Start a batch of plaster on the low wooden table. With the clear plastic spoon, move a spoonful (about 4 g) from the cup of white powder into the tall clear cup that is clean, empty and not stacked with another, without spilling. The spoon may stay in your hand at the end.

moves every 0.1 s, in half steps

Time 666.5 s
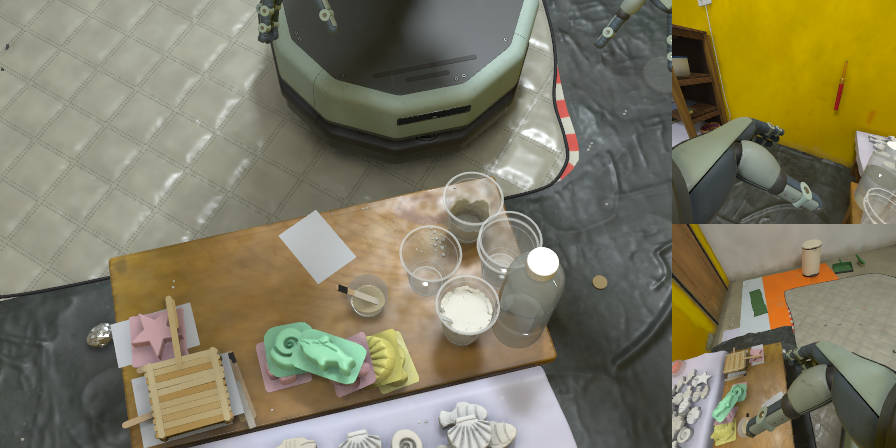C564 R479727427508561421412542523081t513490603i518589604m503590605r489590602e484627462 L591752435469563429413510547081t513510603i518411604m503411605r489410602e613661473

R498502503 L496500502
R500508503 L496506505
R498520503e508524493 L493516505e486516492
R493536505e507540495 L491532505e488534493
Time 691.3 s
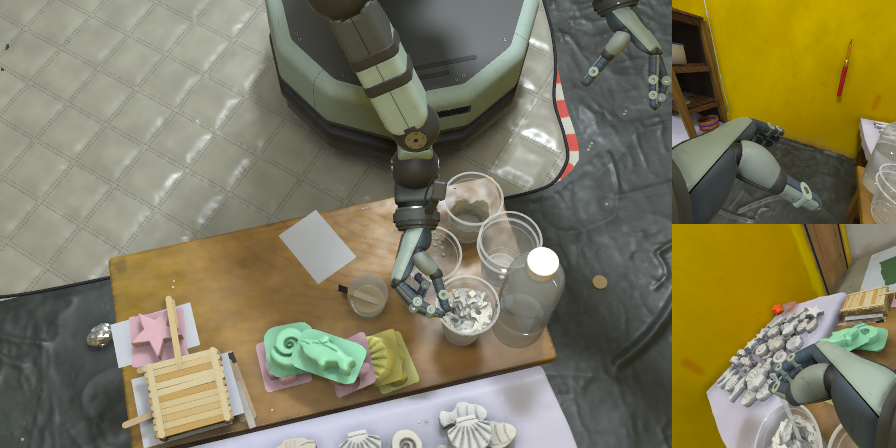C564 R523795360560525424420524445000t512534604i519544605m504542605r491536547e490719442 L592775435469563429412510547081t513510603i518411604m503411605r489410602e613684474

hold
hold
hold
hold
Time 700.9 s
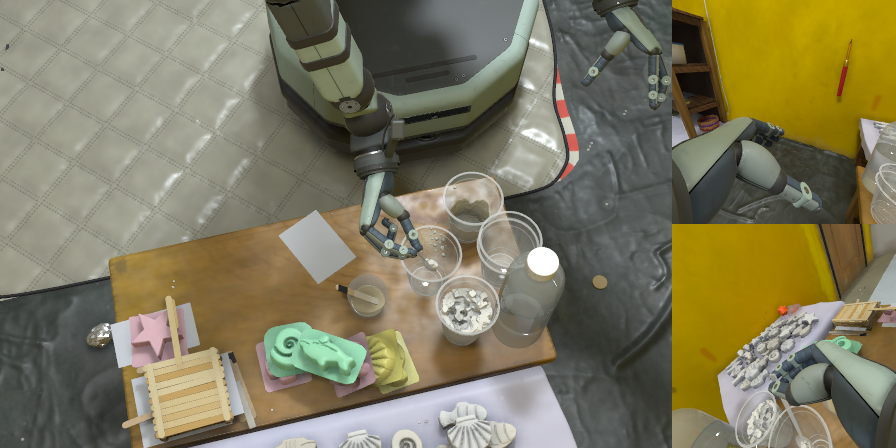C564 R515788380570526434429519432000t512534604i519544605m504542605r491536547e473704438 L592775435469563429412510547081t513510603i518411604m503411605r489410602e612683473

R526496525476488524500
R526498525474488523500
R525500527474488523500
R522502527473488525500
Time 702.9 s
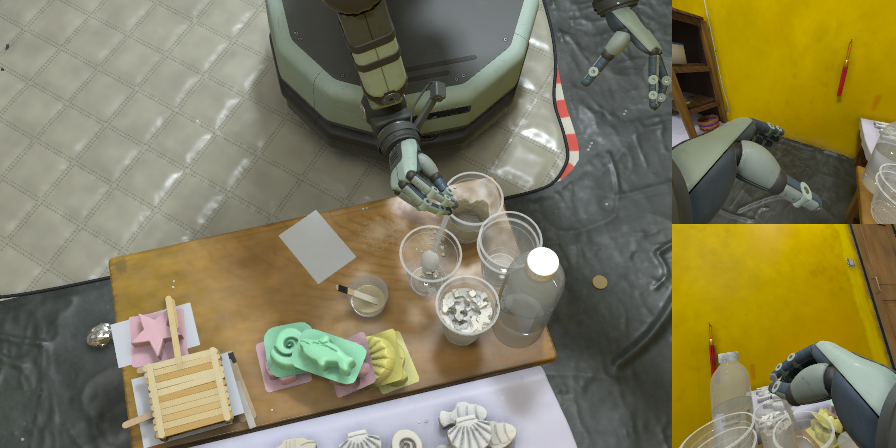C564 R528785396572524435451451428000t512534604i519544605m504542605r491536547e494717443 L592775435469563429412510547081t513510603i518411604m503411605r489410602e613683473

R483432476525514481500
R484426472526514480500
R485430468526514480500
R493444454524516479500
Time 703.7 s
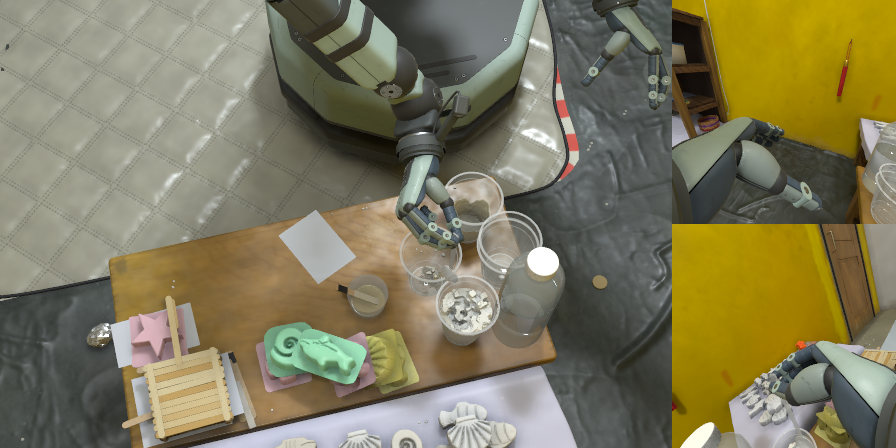C564 R527768371561527425424493436000t512534604i519544605m504542605r491536547e470703438 L592775435469563429412510547081t513510603i518411604m503411605r489410602e613683473

R509526421514520483500
R501550453510514490500 L496500502
R500570484505508497500
R502578504
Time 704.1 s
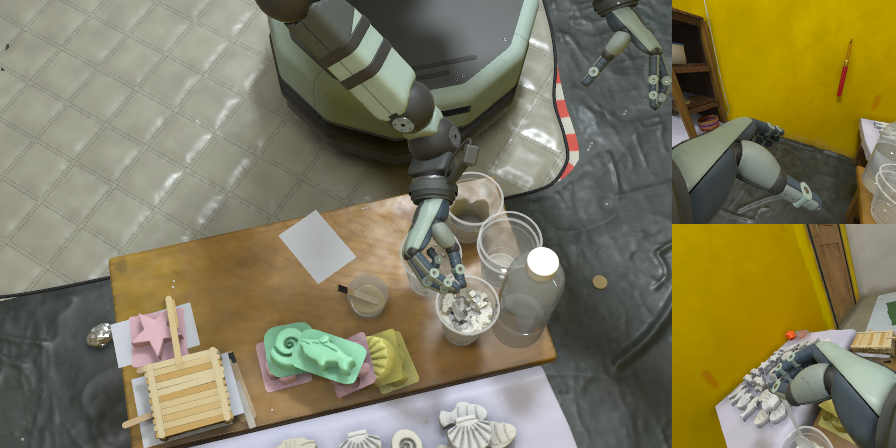C564 R527779361555528421418502443000t512534604i519544605m504542605r491536547e475715439 L592775435469563429412510547081t513510603i518411604m503411605r489410602e612683473

R505568509
R505548509498500499500
R504530511
R505510509498500503500
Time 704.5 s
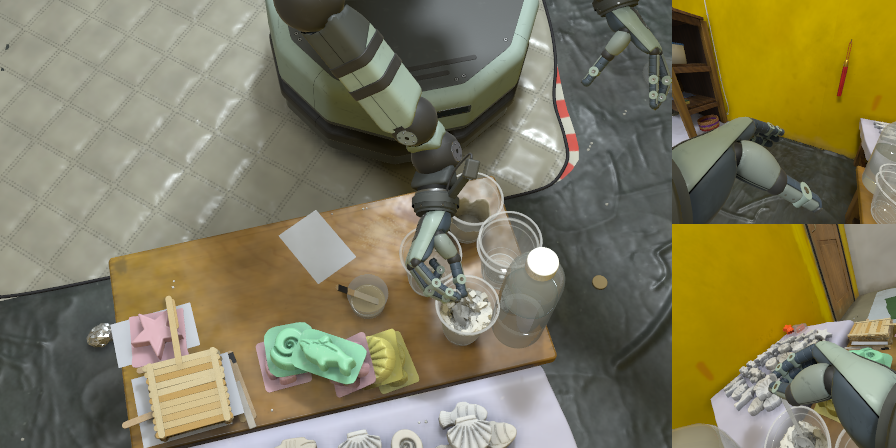C564 R529789363555527421418501443000t512534604i519544605m504542605r491536547e481723441 L592775435469563429412510547081t513510603i518411604m503411605r489410602e612683473

R509494512496500505500
R509478512495500506500
R509468512495500506500
R504462508496500505500
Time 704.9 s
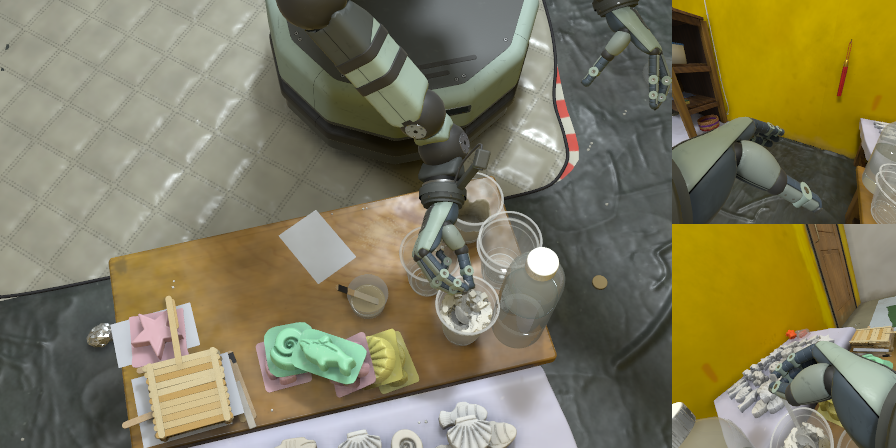C564 R531784364554527420418496443000t512534604i519544605m504543605r491536547e481722441 L592775435469563429412510547081t513510603i518411604m503411605r489410602e612683473

R499460504498500503500
R494456501
R491458498502500497500
R482470491510500487500
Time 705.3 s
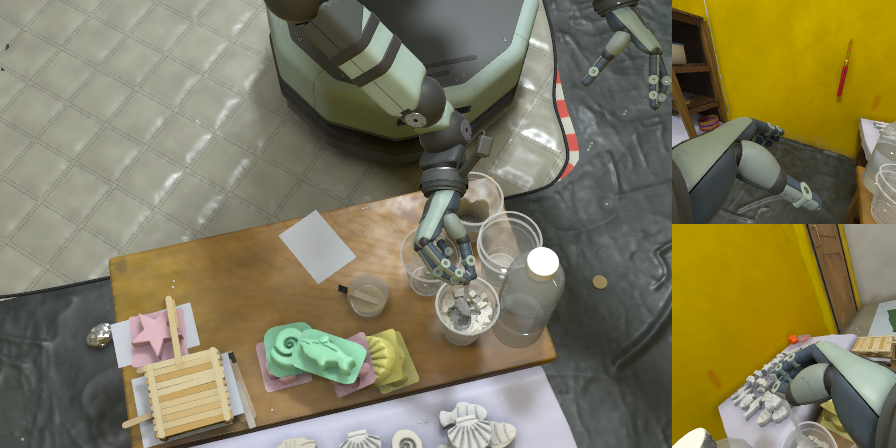C564 R530775364554527420418497443000t512534604i519544605m504543605r491536547e477716439 L592775435469563429412510547081t513510603i518411604m503411605r489410602e613683473

R473482486516500477500
R470490484519500472500
R470494484519498472500
R470496484518498471500
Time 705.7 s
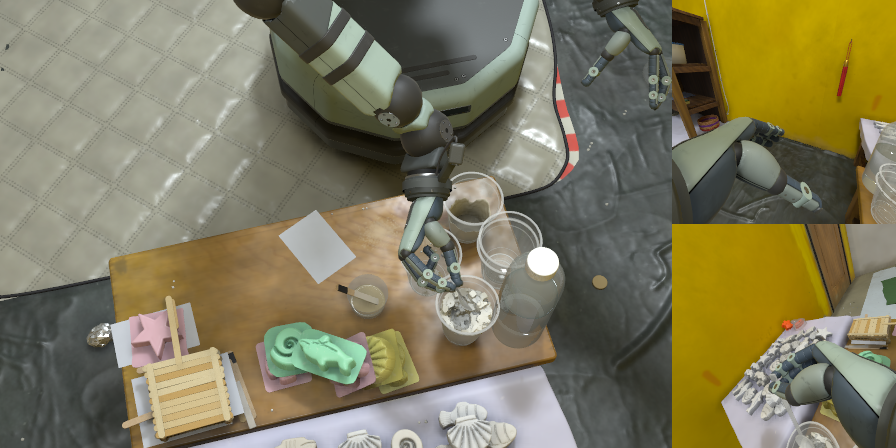C564 R525774360559527424419521444000t512534604i519544605m504543605r491536547e468712438 L592775435469563429412510547081t513510603i518411604m503411605r489410602e612683473

R471496485518500471500
R476496489516500477500
R481498492512500484500
hold
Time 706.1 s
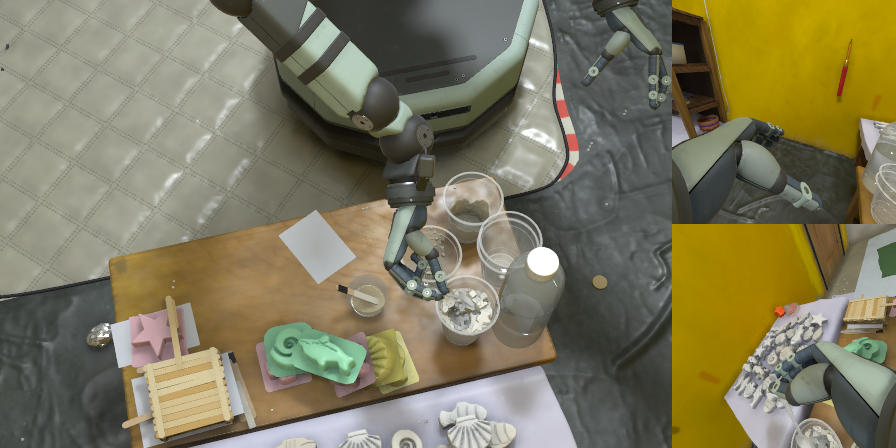C564 R521773357563525427424538448000t512534604i519544605m504543605r491536547e460711439 L592775435469563429412510547081t513510603i518411604m503411605r489410602e612683473

R494500501
hold
hold
R502506507495500506500
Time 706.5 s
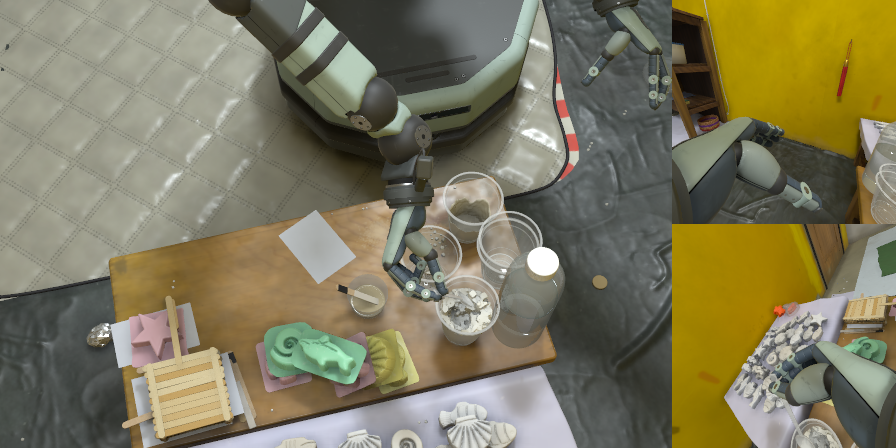C564 R520773357563525426424538448000t512534604i519544605m504543605r491536547e460711439 L592775435469563429412510547081t513510603i518411604m503411605r489410602e612683473

R511516511490500513500
R519528518486500522500
R524536521482500526500
R524544521484500520500
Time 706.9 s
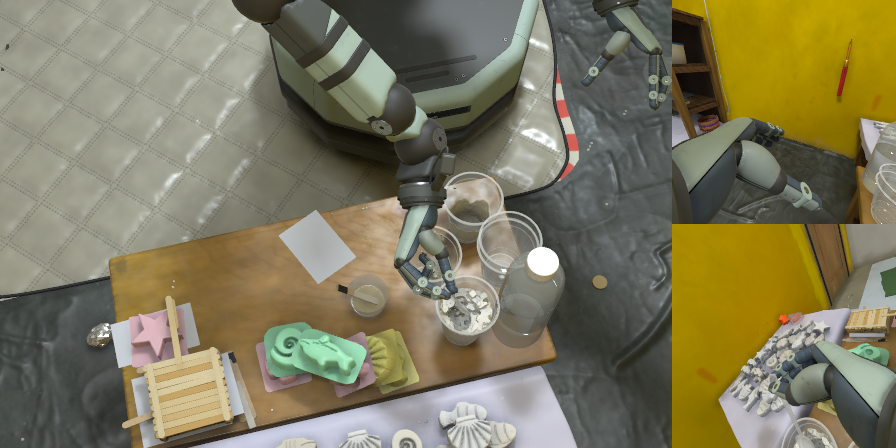C564 R525779360559527424419520444000t512534604i519544605m504543605r491536547e468715439 L592775435469563429412510547081t513510603i518411604m503411605r489410602e612683473

R518550516489500514500
R510552513
R509548512498500503500
R505538509
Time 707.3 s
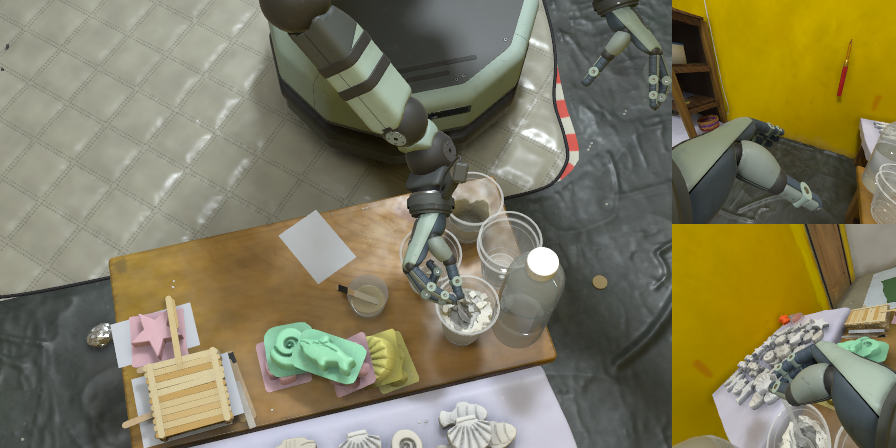C564 R528790362558527423418514444000t512534604i519544605m504543605r491536547e476723441 L592775435469563429412510547081t513510603i518411604m503411605r489410602e612683473

R504526508
R501504506499500502500
R502486507496500505500
R502470507495500506500
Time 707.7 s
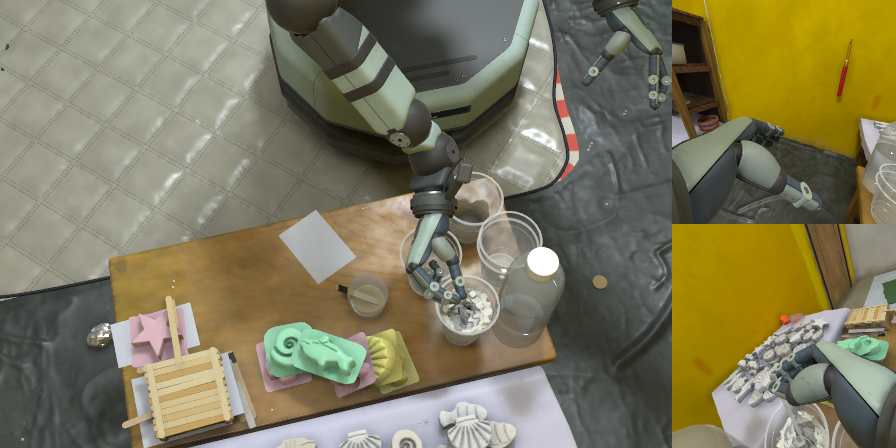C564 R529790363557527422418511444000t512534604i519544605m504543605r491536547e478724441 L592775435469563429412510547081t513510603i518411604m503411605r489410602e613683473

R502460507495500506500
R499454504496500505500
R496454502498500503500
R493454499499500502500
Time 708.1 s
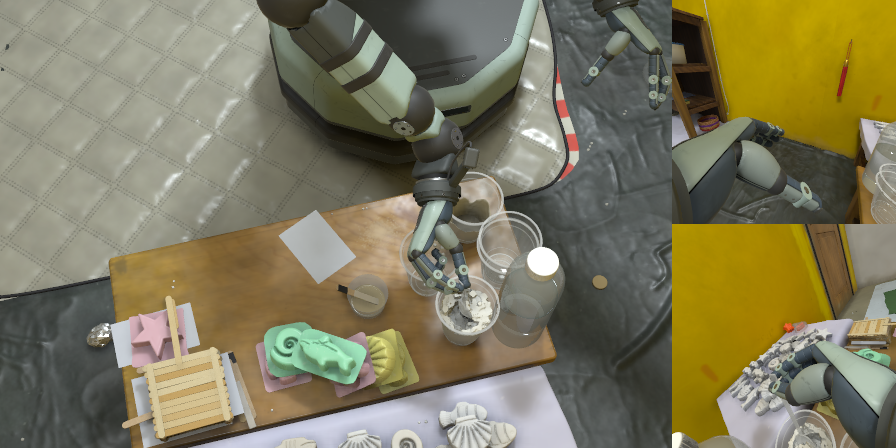C564 R529781363556527422418507443000t512534604i519544605m504543605r491536547e475719440 L592775435469563429412510547081t513510603i518411604m503411605r489410602e613683473

R490454497500500500500
R482464491509500489500
R471476485514500478500
R466486481519500472500
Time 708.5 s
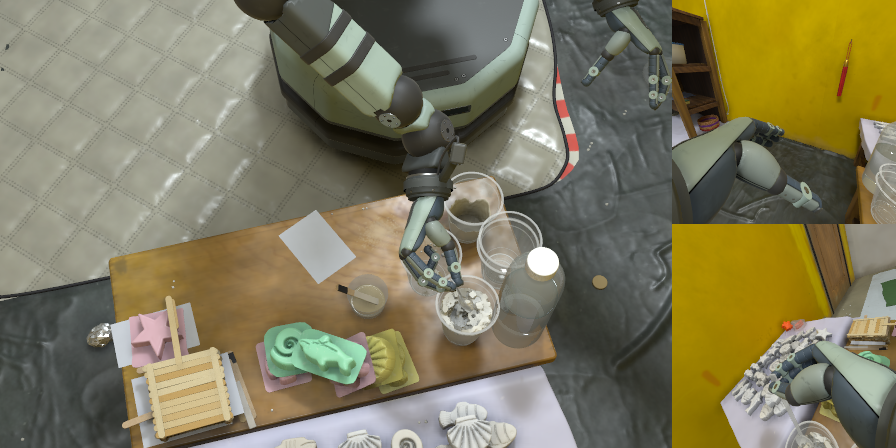C564 R525774360559527424419519445000t512534604i519544605m504543605r491536547e468713438 L592775435469563429412510547081t513510603i518411604m503411605r489410602e612683473

R468492483519498469500t501514495
R473494486517498475500
R479496491512500481500
hold
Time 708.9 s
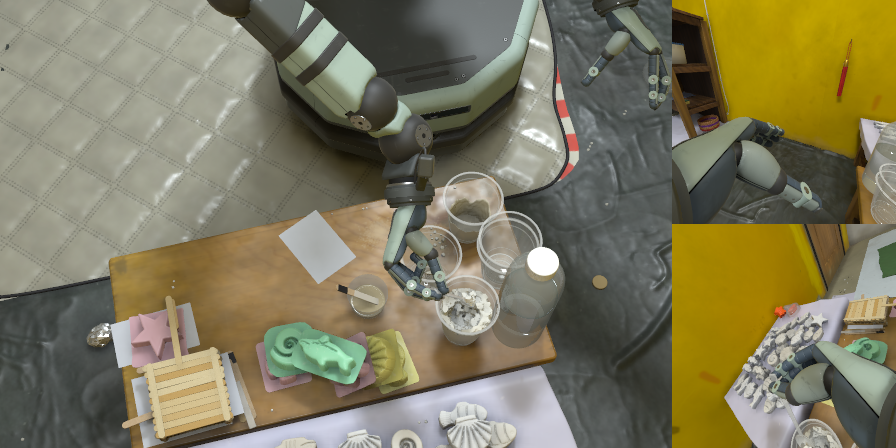C564 R520773357563525426424538448000t512534604i519544605m504543605r491536547e460712439 L592775435469563429412510547081t513510603i518411604m503411605r489410602e612683473

R494502501502500497500
hold
hold
R498500503
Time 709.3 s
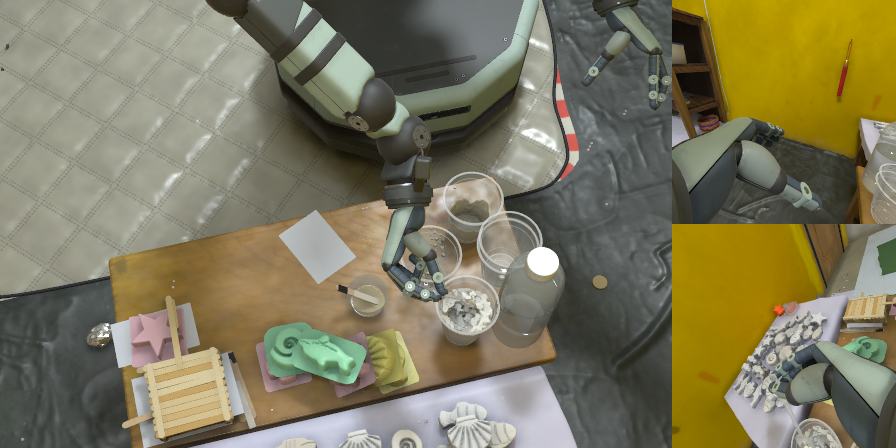C564 R520773357563525427424539448000t512534604i519544605m504543605r491536547e459712439 L592775435469563429412510547081t513510603i518411604m503411605r489410602e612683473

hold
hold
R501498506498500503500
R504498508494500508500
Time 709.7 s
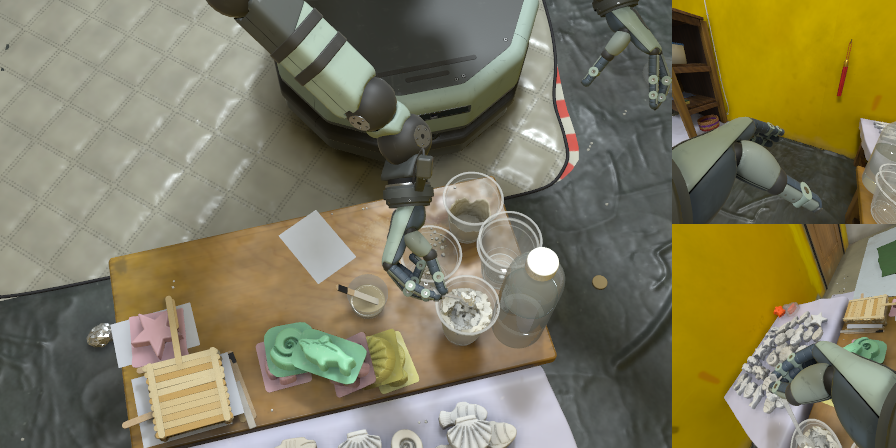C564 R521773357563525426423537448000t512534604i519544605m504543605r491536547e459712439 L592775435469563429412510547081t513510603i518411604m503411605r489410602e612683473

R511500511489500514500
R516500515485500519500
R518498516484500523500
R518498516484500523500
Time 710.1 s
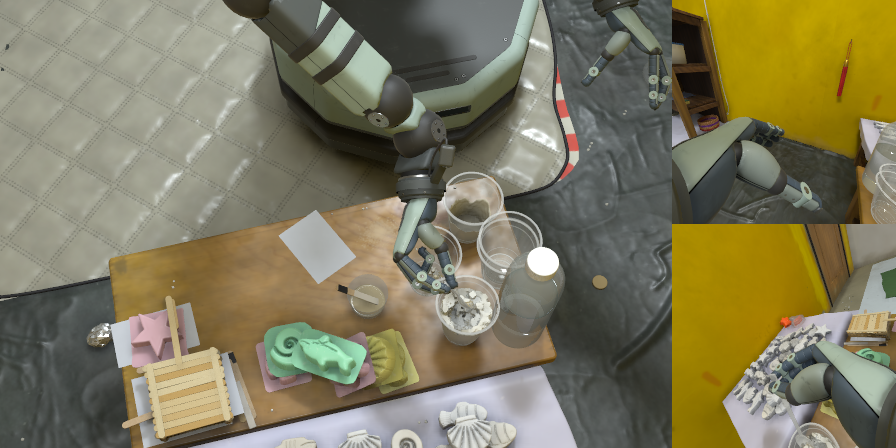C564 R524773360559527424419521444000t512534604i519544605m504543605r491536547e465712438 L592775435469563429412510547081t513510603i518411604m503411605r489410602e612683473

R519498518484500523500
R519500518483500525500
R519500518483502525500
R518500519484502523500
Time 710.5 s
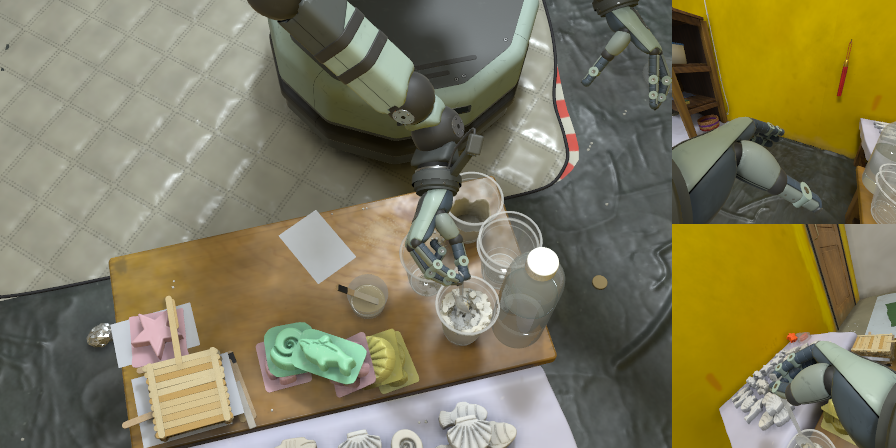C564 R529772363554527421417499444000t512534604i519544605m504543605r491536547e472713438 L592775435469563429412510547081t513510603i518411604m503411605r489410602e612683473

R515498517485500519500
R510498513488500516500
R507498508493500509500
hold
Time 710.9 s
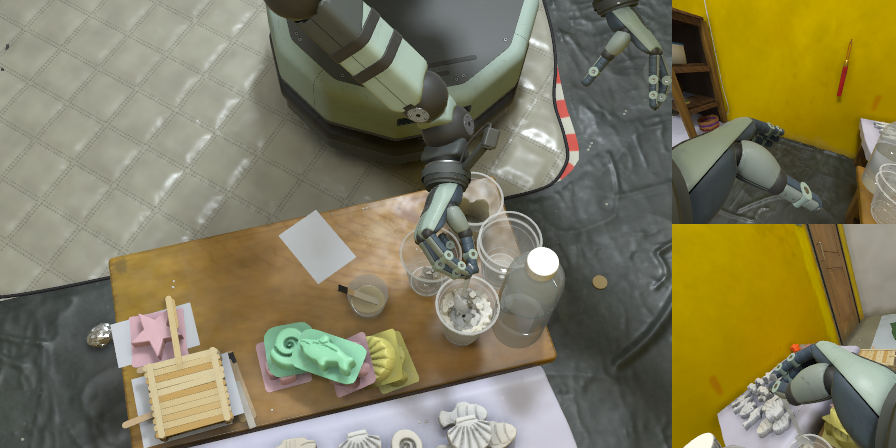C564 R531772364552527419418487444000t512534604i519544605m504543605r491536547e477714439 L592775435469563429412510547081t513510603i518411604m503411605r489410602e613683473

hold
R498500503500500500500
hold
hold
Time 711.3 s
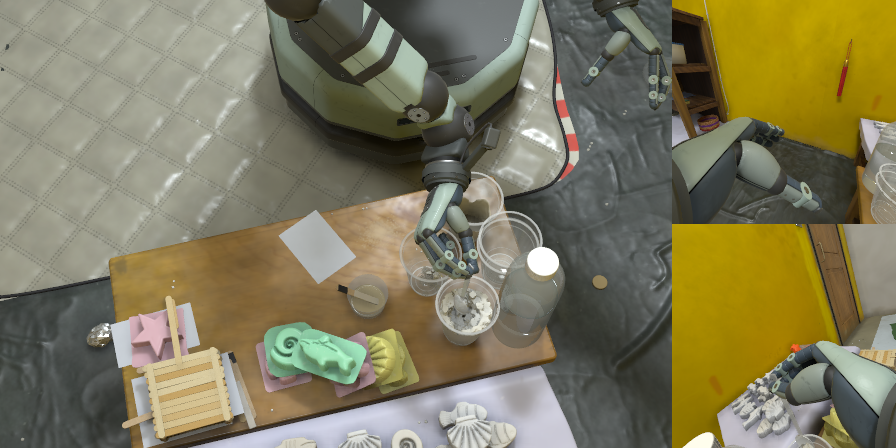C564 R531772364552527419418487444000t512534604i519544605m504543605r491536547e477714439 L592775435469563429412510547081t513510603i518411604m503411605r489410602e613683473

R501502506498500503500
R504502508497500508500
R507502511495500509500
R507500508494502508500
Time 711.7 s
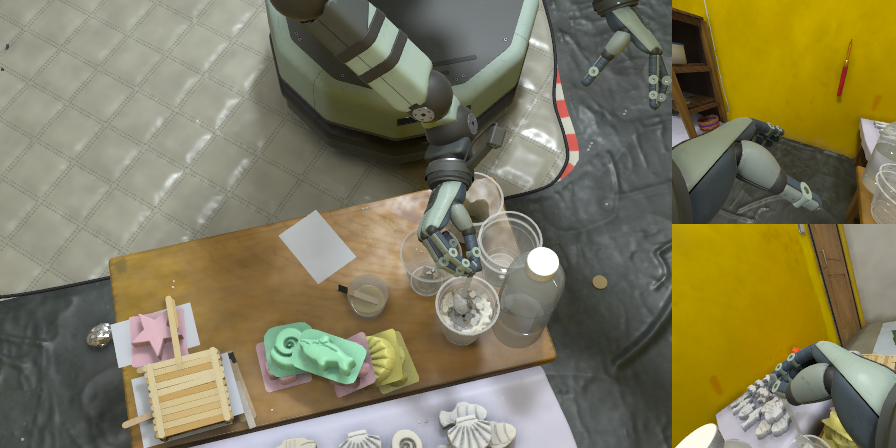C564 R532772365550527418419481444000t512534604i519544605m504543605r491536547e479715439 L592775435469563429412510547081t513510603i518411604m503411605r489410602e613683473

R503502505
R499502504499500502500
hold
hold
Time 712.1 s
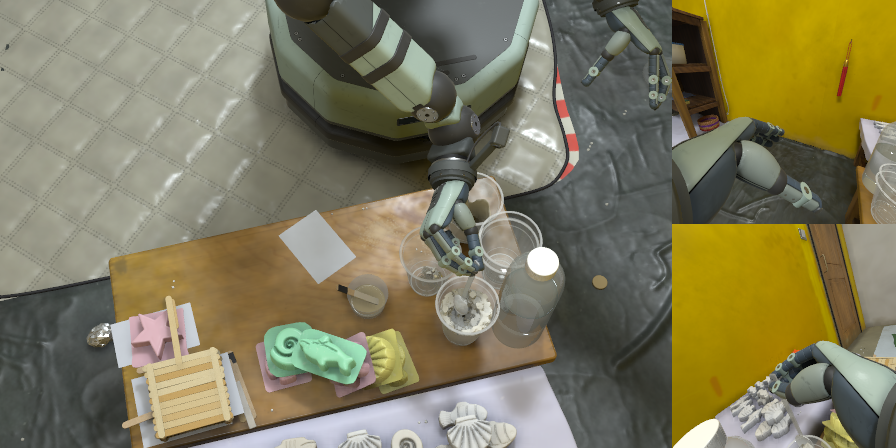C564 R533773366550527418419480445000t512534604i519544605m504543605r491536547e480716440 L592775435469563429412510547081t513510603i518411604m503411605r489410602e612683473

R491496498505500494500
R483492492510500487500
R473488486514498478500
R470486484519498472500
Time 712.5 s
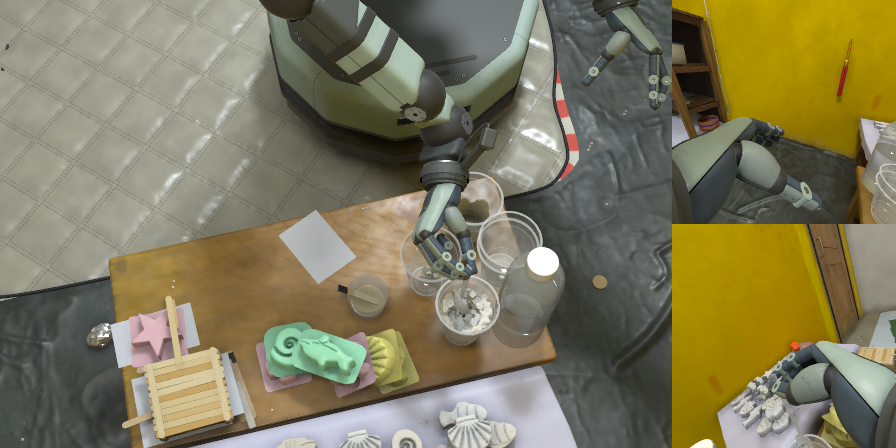C564 R530771363553528420418493443000t512534604i519544605m504543605r491536547e476713439 L592775435469563429412510547081t513510603i518411604m503411605r489410602e612683473

R465484483522498469500
R462484493521496470500
R458488518516494477500
R457492545511494483500
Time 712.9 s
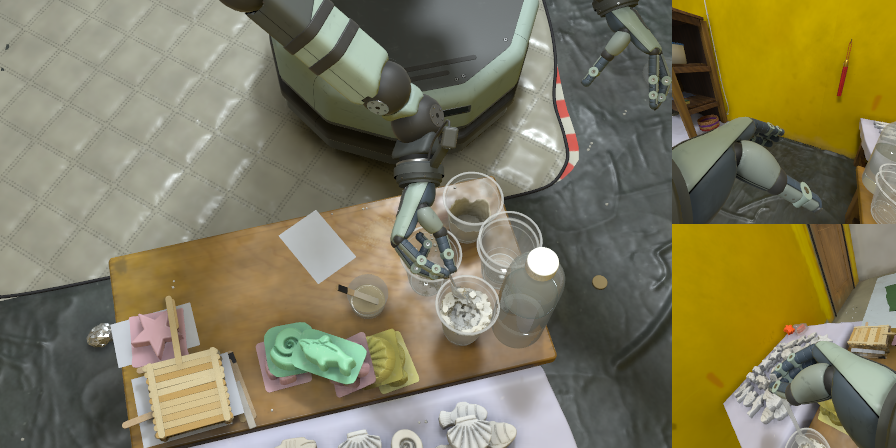C564 R522768364560528425420517442000t512534604i519544605m504543605r491536547e462709438 L592775435469563429412510547081t513510603i518411604m503411605r489410602e612683473

R459498562507492491500
R463502567504492495500e472482506
R469514565500492500500e496482502
R478530557498490503500
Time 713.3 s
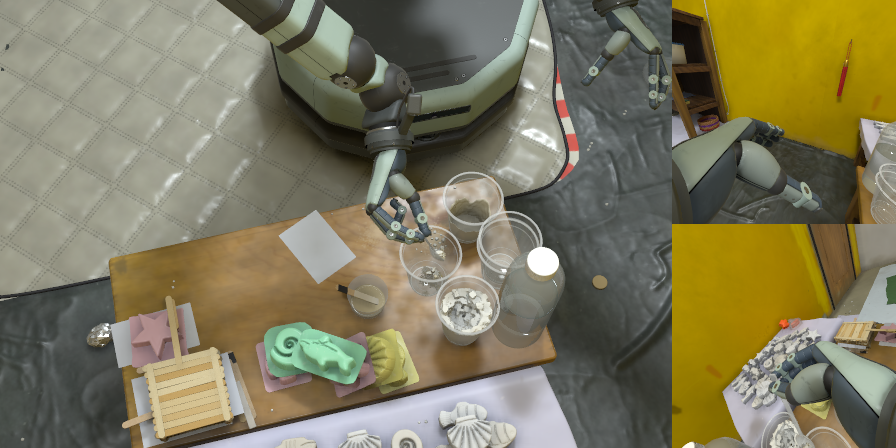C564 R515770377565528429424520438000t512534604i519544605m504543605r491536547e453702439 L592775435469563429412510547081t513510603i518411604m503411605r489410602e612683473

R490550538493488505500
R504564521490486510500
R516560518484486518500
R523546523477486523500
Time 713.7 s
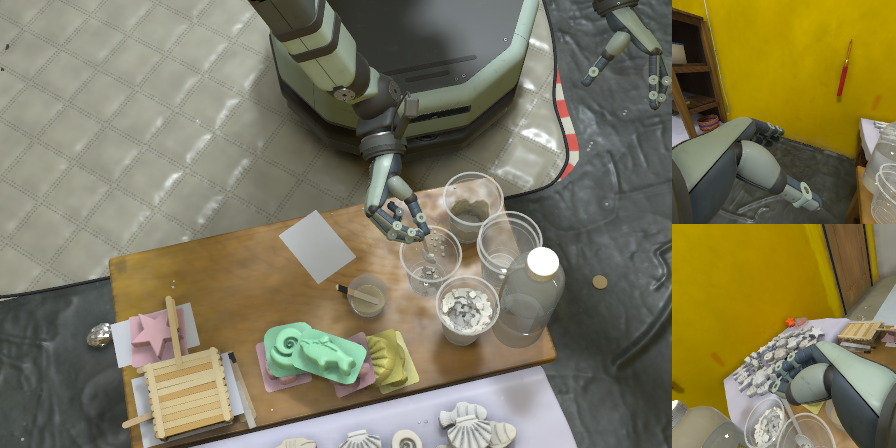C564 R517781382569528434429508430000t512534604i519544605m504543605r491536547e466702438 L592775435469563429412510547081t513510603i518411604m503411605r489410602e612683473

R525534527474486523500
R525528530474488523500
R522524530473490525500
R521520532471490523500
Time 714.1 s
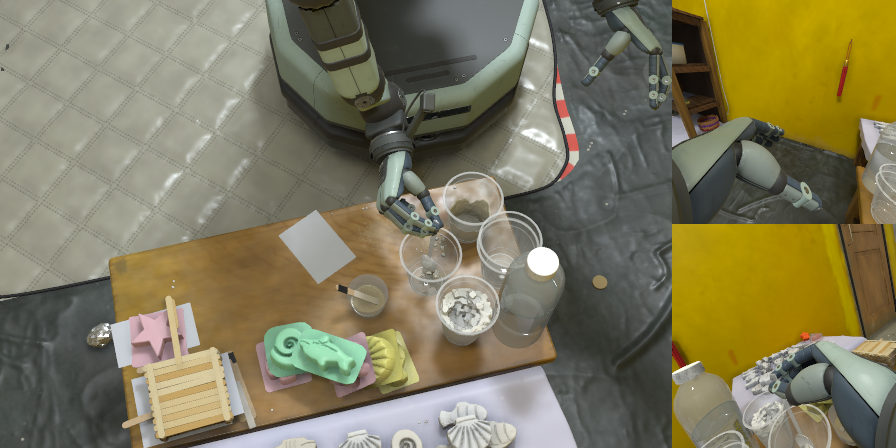C564 R523786388571527435437481425000t512534604i519544605m504543605r491536547e482709439 L592775435469563429412510547081t513510603i518411604m503411605r489410602e612683473

R519516530473488522500
R518514532471488521500
R518512532470490522500
R517512531471492521500
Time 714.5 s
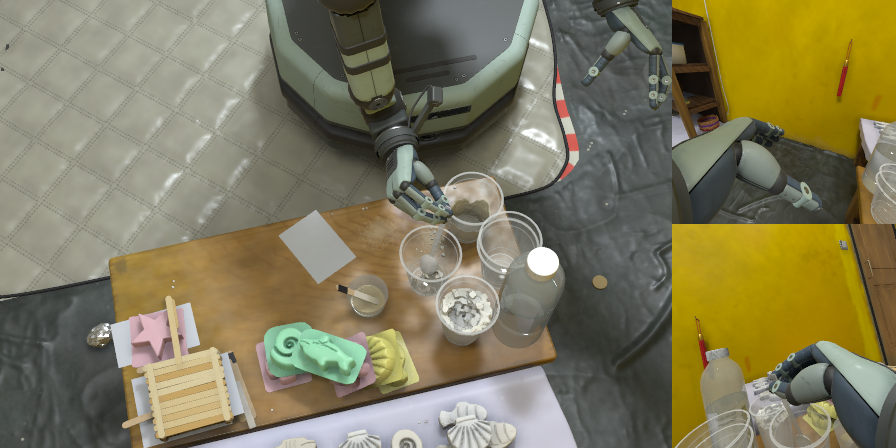C564 R527789394572525435449456426000t512534604i519544605m504543605r491536547e492716443 L592775435469563429412510547081t513510603i518411604m503411605r489410602e612683473

R513510525476492517500
R510508520483494512500
R504504511491496505500
hold
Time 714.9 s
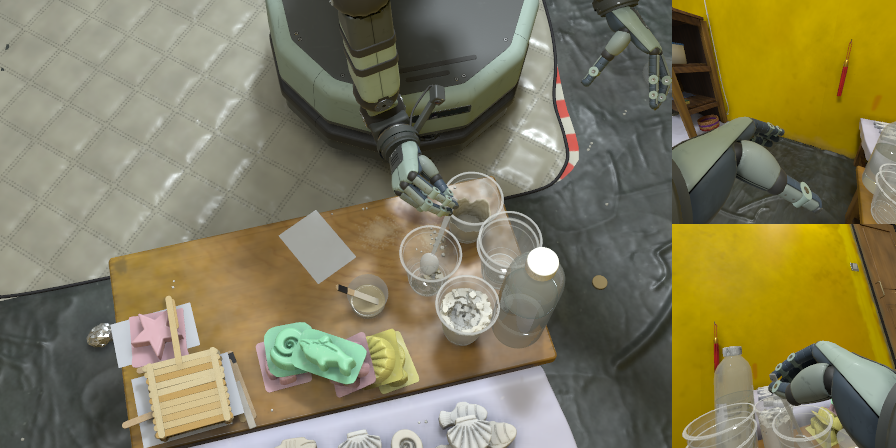C564 R529790397573523436455445430000t512534604i519544605m504543605r491536547e496721445 L592775435469563429412510547081t513510603i518411604m503411605r489410602e612683473

R499500502500500500500
hold
hold
R494488495505502497500
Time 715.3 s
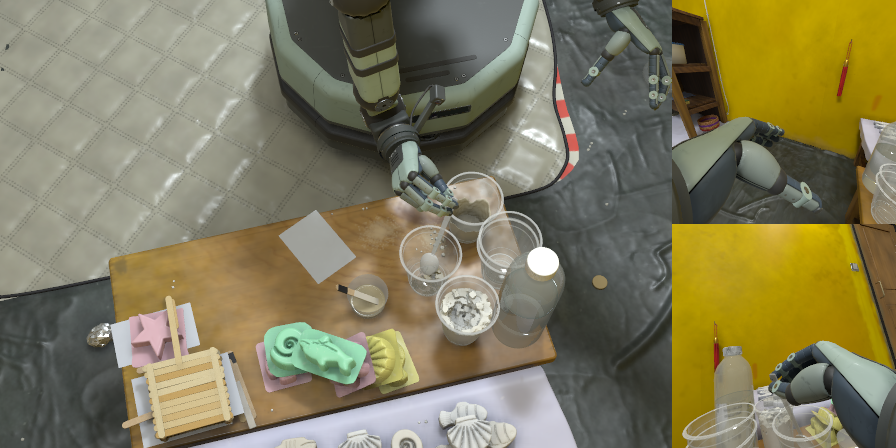C564 R529790397573523435455446429000t512534604i519544605m504543605r491536547e496721445 L592775435469563429412510547081t513510603i518411604m503411605r489410602e612683473

R489476489512504491500
R485464480520506485500
R480456477526508480500
R480450474527508478500
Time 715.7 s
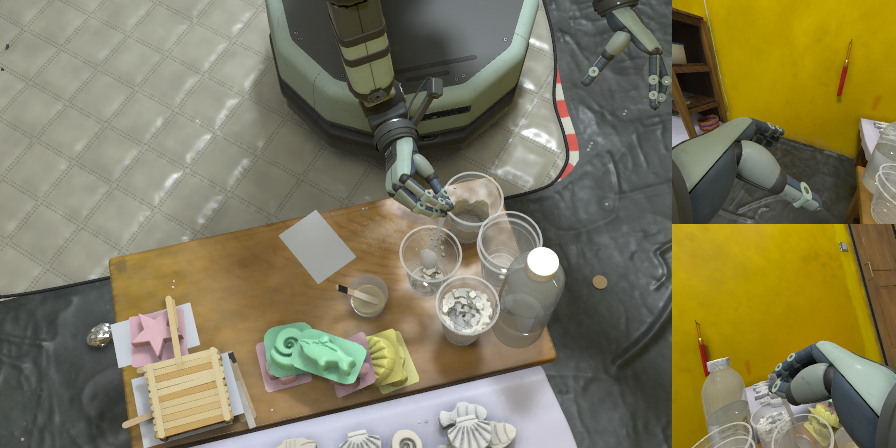C564 R525782393572525435446463425000t512534604i519544605m504543605r491536547e492711442 L592775435469563429412510547081t513510603i518411604m503411605r489410602e612683473

R478448473527508478500
R478450473527508478500
R479452471527508478500
R483458466527510478500
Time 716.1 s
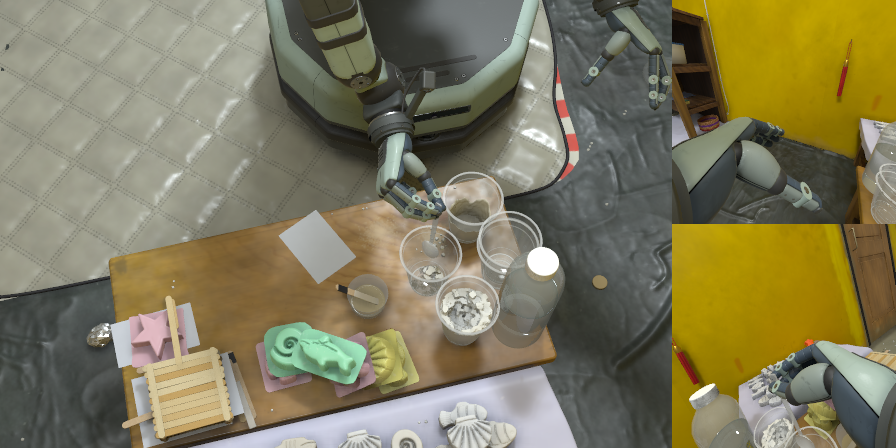C564 R522772386572527436437487424000t512534604i519544605m504543605r491536547e480697438 L592775435469563429412510547081t513510603i518411604m503411605r489410602e612683473

R488466457526512477500t501515494i499494498
R492480445523512477500
R495494435520514478500
R497504426520516478500
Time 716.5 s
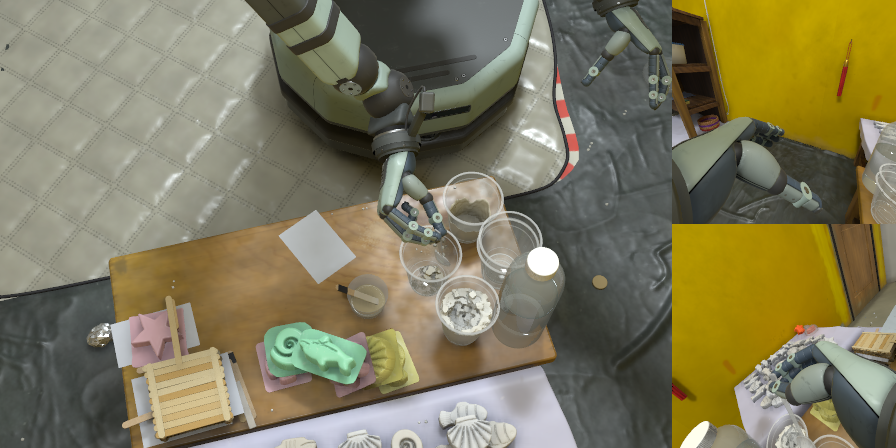C564 R521768373569526433429511431000t512534604i520544605m504543605r491536547e462698438 L592775435469563429412510547081t513510603i518411604m503411605r489410602e612683473

R498512422520518478500
R499522423519518479500
R503534431516514482500
R504552460506506492500
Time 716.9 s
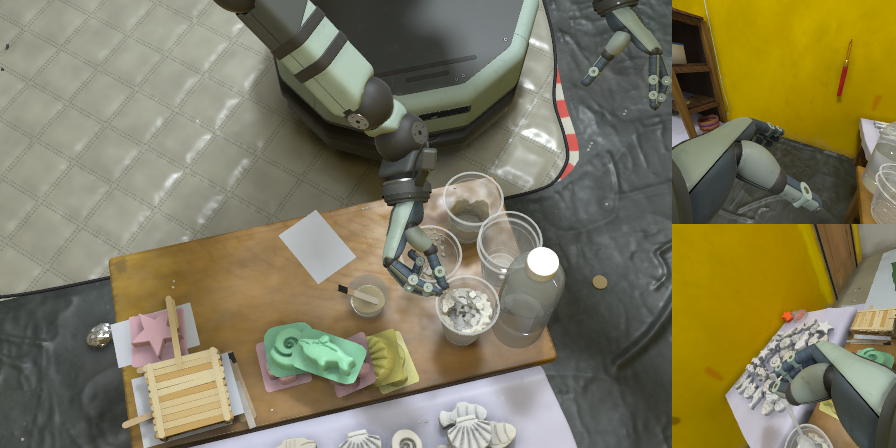C564 R521774357565526428424529442000t512534604i520544605m504543605r491536547e461709438 L592775435469563429412510547081t513510603i518411604m503411605r489410602e612683473

R504564488496498502500
R505566504492494504500
R503560505493492502500
R502554507497494498500
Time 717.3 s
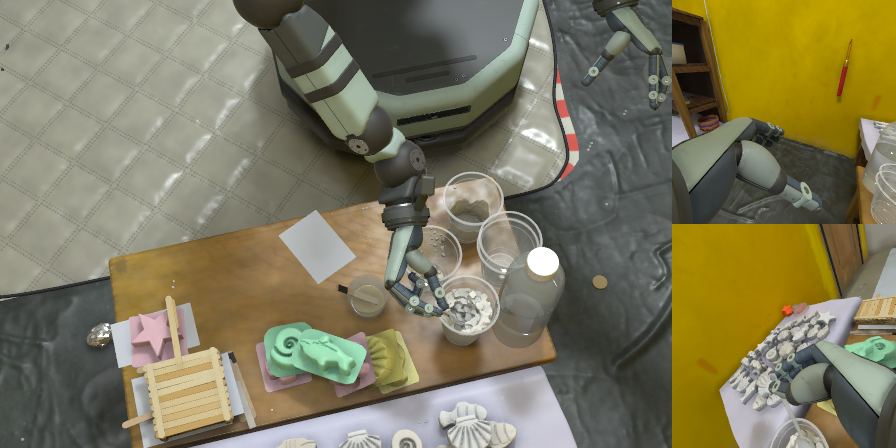C564 R522788357567525430426525438000t512534604i520544605m504543605r491536547e468719440 L592775435469563429412510547081t513510603i518411604m503411605r489410602e612683473

R502548507500494497500
R501546508501496496500
R499542507501496496500
R499534507i498492497
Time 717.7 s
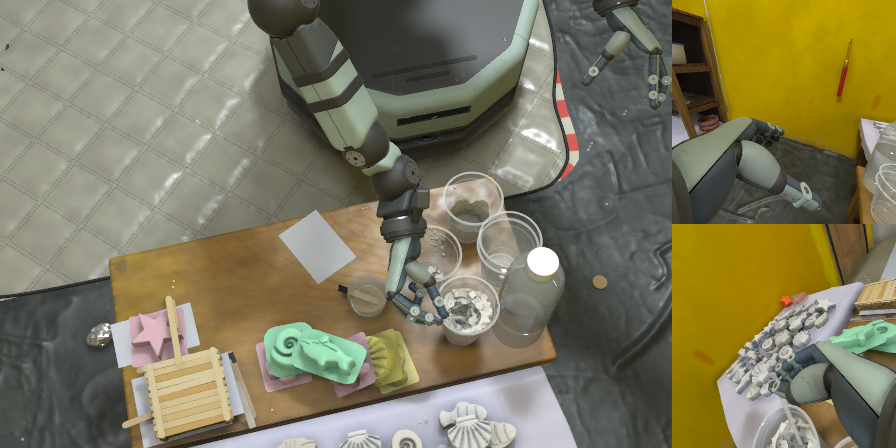C564 R522797358570523432428528436000t513534604i520545605m504542605r491536547e472727442 L592775435469563429412510547081t513510603i518411604m503411605r489410602e612683473

R498522506501498498500
R501510506
hold
hold
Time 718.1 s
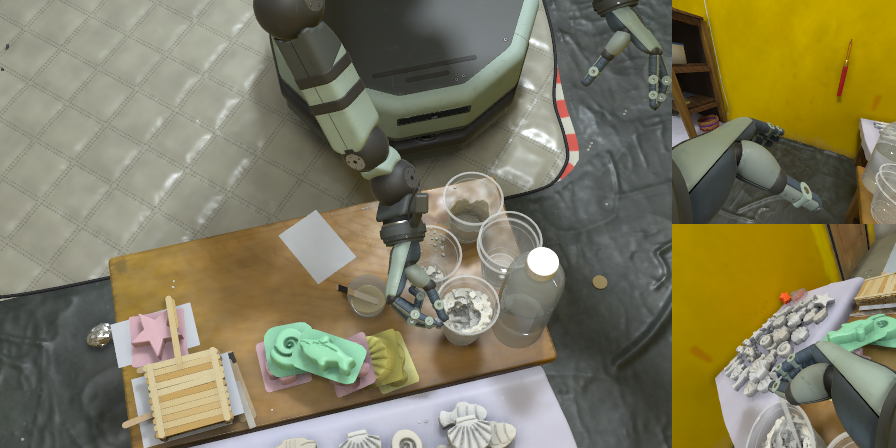C564 R523800358570523433429529436000t513534604i519545606m504542605r491536547e474730443 L592775435469563429412510547081t513510603i518411604m503411605r489410602e612683473

hold
R496498505
hold
hold
